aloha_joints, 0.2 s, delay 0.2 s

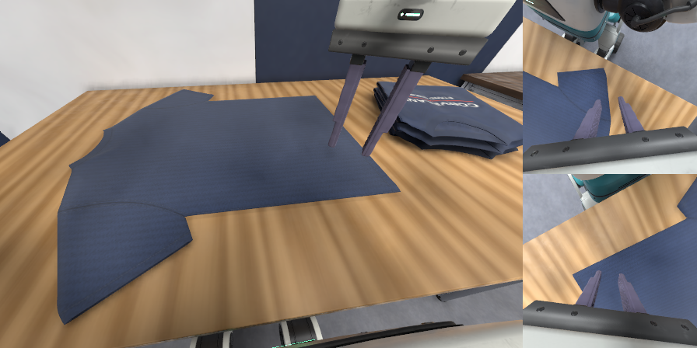R joints 137 44 -102 106 -51 101 -82, 362 -186 111, 0 1 -100, 57 82 1, 40. L joints 10 135 28 121 -33 93 -105, 266 270 125, 0 0 -100, -57 82 0, 40. Torso joints 101. Base. Head -8 45. Camera 151 -11 273, 70 -10 -71, -14 -99 0
[0.169, 2.359, 0.484, 2.106, -0.573, 1.621, -1.841, 0.31, 2.397, 0.760, -1.773, 1.850, -0.895, 1.765, -1.433, 0.32, 0.101, 0.000, 0.000, 0.000, -0.141, 0.787]

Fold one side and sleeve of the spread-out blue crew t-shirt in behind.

[0.133, 2.361, 0.582, 2.186, -0.539, 1.568, -1.447, 0.31, 2.444, 0.913, -1.849, 1.900, -0.938, 1.802, -1.260, 0.32, 0.101, 0.000, 0.000, 0.000, -0.140, 0.787]
